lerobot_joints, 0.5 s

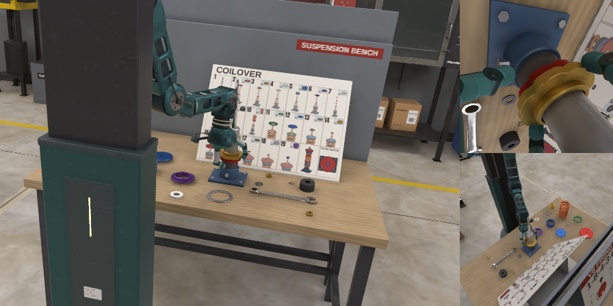R joints 29 13 77 -2 -99 -13, 457 -192 90, 48 -14 -87, 83 -24 50, 83, tips 0 -33 150, 50 29 152, -51 30 153. Torso joints 773. Base. Camera -967 -430 692, 92 15 -37, 19 -98 9
{"j1.pos": 28.5, "j2.pos": 12.7, "j3.pos": 76.8, "j4.pos": -2.1, "j5.pos": -99.2, "j6.pos": -12.7, "grip.pos": 56, "thumb_x.pos": 0.0, "thumb_y.pos": -32.8, "thumb_z.pos": 150.0, "index_x.pos": 50.1, "index_y.pos": 28.9, "index_z.pos": 152.3, "middle_x.pos": -51.4, "middle_y.pos": 29.7, "middle_z.pos": 152.7, "t1.pos": 773.5, "forward.pos": 0.0, "left.pos": 0.0, "turn_left.pos": 0.0}

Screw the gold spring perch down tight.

{"j1.pos": 18.3, "j2.pos": 17.1, "j3.pos": 70.2, "j4.pos": 7.7, "j5.pos": -93.7, "j6.pos": 49.8, "grip.pos": 46, "thumb_x.pos": 0.0, "thumb_y.pos": -32.0, "thumb_z.pos": 149.4, "index_x.pos": 35.3, "index_y.pos": 20.2, "index_z.pos": 151.2, "middle_x.pos": -35.4, "middle_y.pos": 20.7, "middle_z.pos": 151.6, "t1.pos": 773.5, "forward.pos": 0.0, "left.pos": 0.0, "turn_left.pos": 0.0}
